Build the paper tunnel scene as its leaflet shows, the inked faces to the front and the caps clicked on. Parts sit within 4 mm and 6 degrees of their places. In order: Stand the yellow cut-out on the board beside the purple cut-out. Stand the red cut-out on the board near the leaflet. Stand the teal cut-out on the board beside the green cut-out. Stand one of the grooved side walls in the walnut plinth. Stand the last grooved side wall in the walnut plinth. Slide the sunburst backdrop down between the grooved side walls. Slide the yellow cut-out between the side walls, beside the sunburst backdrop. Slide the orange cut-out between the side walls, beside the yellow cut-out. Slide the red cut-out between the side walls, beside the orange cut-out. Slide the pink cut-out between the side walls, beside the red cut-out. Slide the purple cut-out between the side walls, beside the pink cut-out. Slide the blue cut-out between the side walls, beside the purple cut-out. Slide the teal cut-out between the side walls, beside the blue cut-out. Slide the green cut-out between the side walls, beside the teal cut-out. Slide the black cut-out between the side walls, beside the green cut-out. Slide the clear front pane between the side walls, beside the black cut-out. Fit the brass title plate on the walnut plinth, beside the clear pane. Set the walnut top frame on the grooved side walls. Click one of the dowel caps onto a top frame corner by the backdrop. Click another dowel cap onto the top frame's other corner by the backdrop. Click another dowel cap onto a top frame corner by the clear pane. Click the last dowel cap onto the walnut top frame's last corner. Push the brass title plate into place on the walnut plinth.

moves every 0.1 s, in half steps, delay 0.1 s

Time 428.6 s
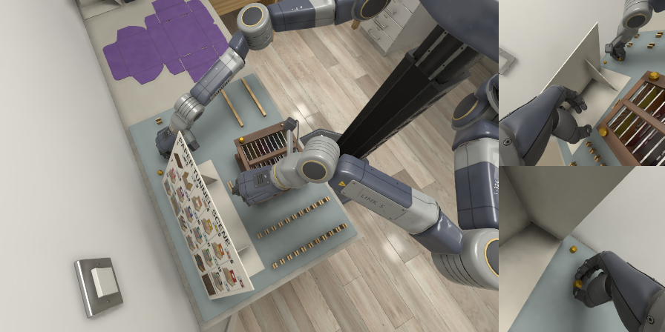C571 R426697334500600500407500463013t515530624i524560625m506558625r490540566l479539559e501625402 L498651288498600497599503512030t514476625i523431625m506431625r490460566l479460559e591604248

Rt501512497i499495499m500497498r500500497l500500497
Rt500508498i499496499m500498499
Ri499495498m500497498r500500497l501500497
Rt501507498r500500497
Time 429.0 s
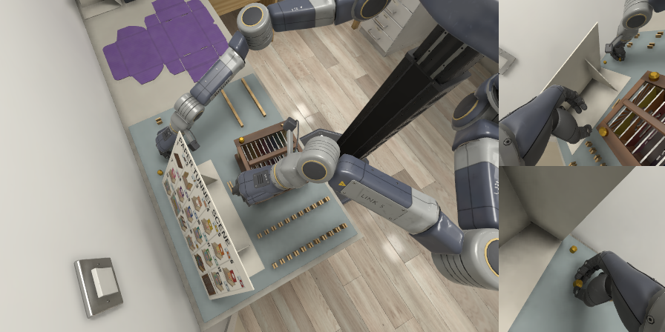C571 R426697334500600500407500463011t515533624i524559626m506558625r490540564l479539557e501625402 L498651288498600497599503512030t514476625i523431625m506431625r490460566l479460559e591604248

Rr500500497l501501498
Rt501508498m500497499r500500497l500500498
R502494502
R502480502r500501497l500500498e495486497
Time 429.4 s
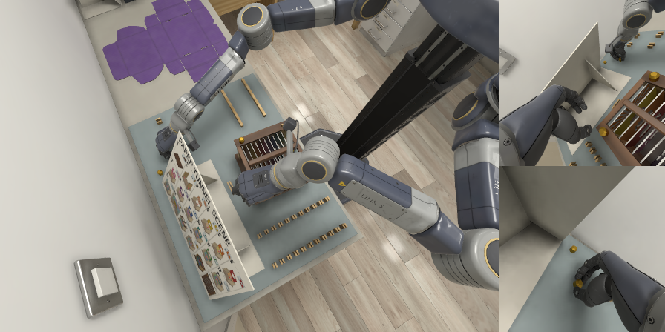C571 R426697334500600500407500463011t515532624i524559625m506558624r490540560l479540554e501625402 L498651288498600497599503512030t514476625i523431625m506431625r490460566l479460559e591604248

R504460501
R504438501
R502422502r499501499l500501499
R502412502
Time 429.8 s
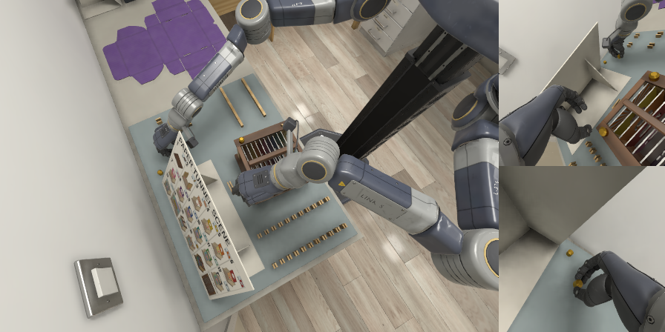C571 R426690334500600500407500463011t515532624i524559625m507558625r490541557l479540552e500620404 L498651288498600497599503512030t514476625i523431625m506431625r490460566l479460559e591604248

R504412501e493454505
R502426502r500501499l500501499
R504446499
R504470501
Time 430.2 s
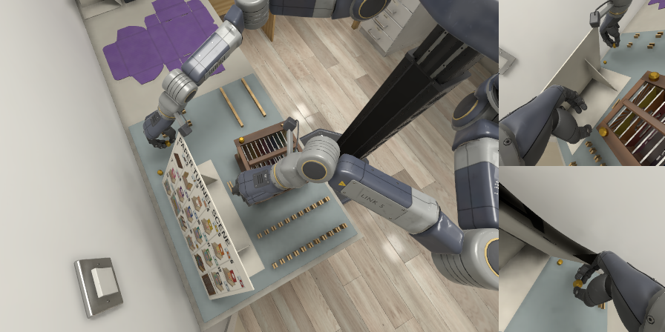C571 R426672334499600500407499463011t515532624i524559625m507558625r490541557l478541551e498610407 L498651288498600497599503512030t514476625i523431625m506431625r490460566l479460559e591604248

hold
hold
hold
R527484503 L517500491502502502500
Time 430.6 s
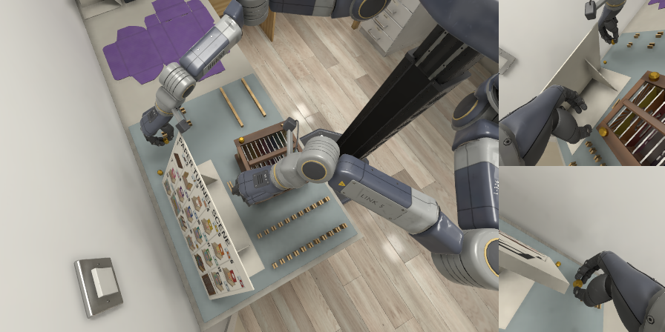C571 R427669334500600500407500463011t515532624i524559625m507558625r490542556l478541551e498609408 L498651288498600497599503512030t514476625i523431625m506431625r490460566l479460559e591604248

R556468506 L533502478506504501500
R581450508r500501500e503458548 L549504467511506502500
R599442509t501510497i499494498e507450552 L558504459511506502500
R610438511500500500500t501511497m499496498e508450547 L565506452513508502500e590528478
